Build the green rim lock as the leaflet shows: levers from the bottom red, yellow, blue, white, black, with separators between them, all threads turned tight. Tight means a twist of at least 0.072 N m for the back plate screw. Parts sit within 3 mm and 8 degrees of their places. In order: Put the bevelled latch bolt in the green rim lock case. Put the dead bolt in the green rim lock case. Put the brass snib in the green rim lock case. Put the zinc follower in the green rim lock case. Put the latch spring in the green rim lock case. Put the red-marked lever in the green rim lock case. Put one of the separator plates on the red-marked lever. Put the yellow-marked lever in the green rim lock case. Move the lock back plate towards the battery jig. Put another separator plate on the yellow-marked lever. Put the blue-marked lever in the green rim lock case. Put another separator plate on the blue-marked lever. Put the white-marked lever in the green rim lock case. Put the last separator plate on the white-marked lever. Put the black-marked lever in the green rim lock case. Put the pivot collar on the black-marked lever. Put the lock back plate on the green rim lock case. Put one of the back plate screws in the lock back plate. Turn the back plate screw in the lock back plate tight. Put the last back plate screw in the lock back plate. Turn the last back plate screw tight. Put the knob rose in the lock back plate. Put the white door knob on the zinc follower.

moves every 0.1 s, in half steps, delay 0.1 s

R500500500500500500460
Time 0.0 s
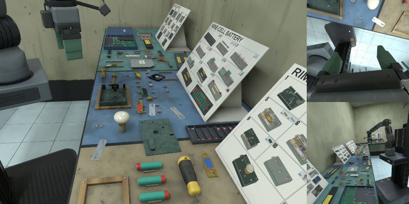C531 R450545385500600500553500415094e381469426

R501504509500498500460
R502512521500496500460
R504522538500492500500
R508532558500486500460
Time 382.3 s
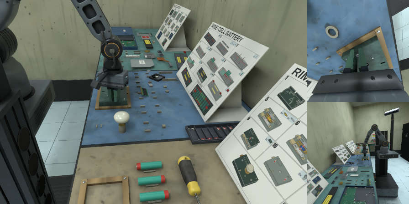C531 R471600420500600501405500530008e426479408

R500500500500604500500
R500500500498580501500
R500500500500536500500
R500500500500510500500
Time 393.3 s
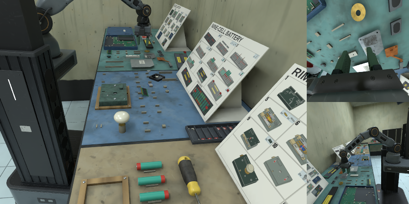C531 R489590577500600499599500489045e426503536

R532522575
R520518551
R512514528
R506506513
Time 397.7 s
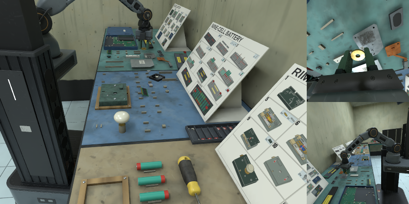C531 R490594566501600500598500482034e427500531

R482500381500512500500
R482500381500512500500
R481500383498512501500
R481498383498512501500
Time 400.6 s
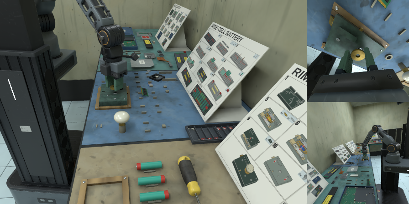C531 R469594433501600500581500441034e416489469

R500522490487500509500
R503520493490500507500
R501510497
R498506501
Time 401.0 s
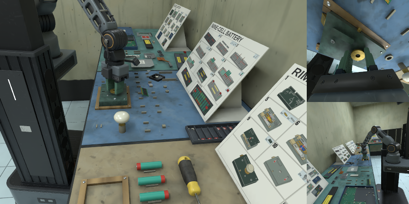C531 R469598432496600494581500441034e418491469

R498506501
R500506500
R500506500
R501504502
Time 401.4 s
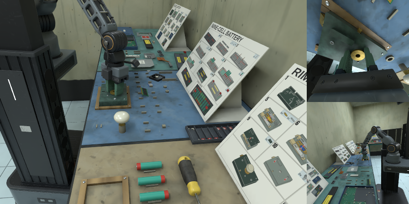C531 R469599432496600494581500441034e419492469

R502504503
hold
R502502503
hold
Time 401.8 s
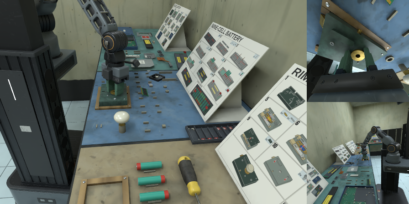C531 R469599432496600494581499441032e419492469

R502504503
R502504503503500498500
R501504502507500496500
R501504502508500494500
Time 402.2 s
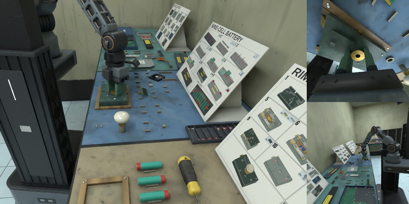C531 R469599432497600496581500441032e419492469

R500504500505500494500
hold
R500504500502500499500
hold
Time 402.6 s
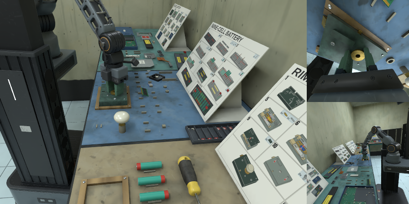C531 R469599432501600499581499441032e418492468

R500502500
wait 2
R500502500500500500510
R500502500500500500508
hold
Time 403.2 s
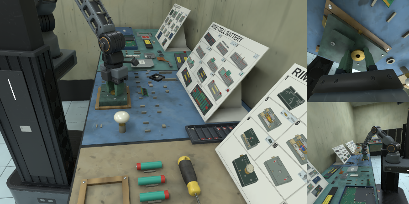C531 R469599432501600500581499441033e418492468

hold
R500496500
R500486500
R500472500
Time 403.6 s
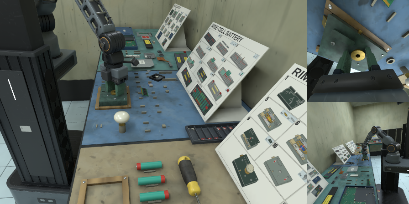C531 R469599432500600500581499441040e418492468

R500460500
R500460500
R500472500
R500484500
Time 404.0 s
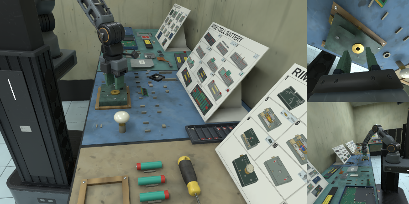C531 R469591432501600500581499441040e415488470

hold
hold
hold
R500496493500490500500
R502490484500478500521
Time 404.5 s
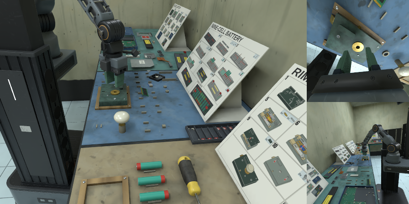C531 R469590432501600500581499441040e414488470

R501486480500462500500
R500486476498450501500
R499484474498446501500
R500484476500448500500
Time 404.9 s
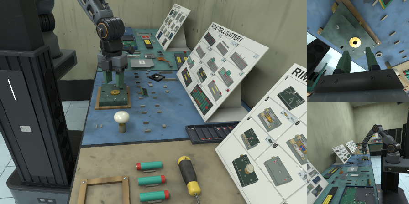C531 R469587428500600499594499465041e414488469

R501488480500462500500
R502492484500476500500
R500494493
R499496498500498500500
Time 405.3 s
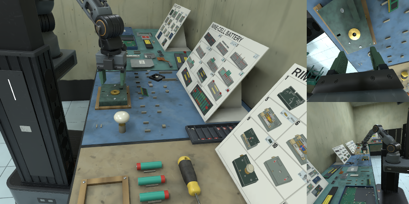C531 R469584424500600500600500495061e413489467

hold
hold
hold
B493500503
B481500508
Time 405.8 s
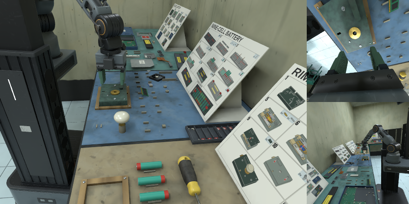C531 R469584423500600500600500496061e413488467

B469500515
R501502497 B458499520
B449499525
B443499526
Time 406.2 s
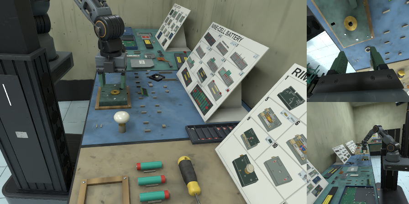C531 R471584415500600499600500500061e413488456

B438498528
B438498529
R501500502 B440498527
B445499524
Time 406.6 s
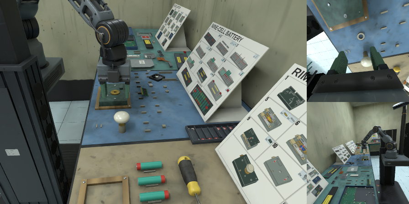C531 R477584397500600500600500508061e416488434

B454499520
B463499516
R500500500 B475499512
B488500505
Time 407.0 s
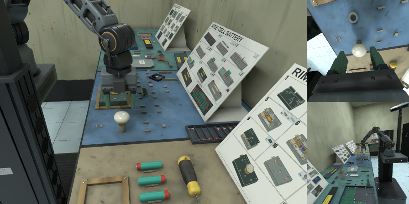C531 R482584384500600500599500515061e419488416

hold
R499498503
hold
hold
